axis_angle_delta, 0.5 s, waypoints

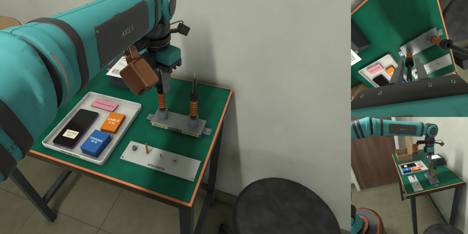R 767 -13 139, 0 0 -100, -37 -93 0, 29. Camera 238 -217 582, 67 21 -71, 27 -96 -3

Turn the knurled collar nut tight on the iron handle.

position: -0.1 0.0 -0.1; rotation: -0.06 0.08 0.99 2.4; gripper: 1.9
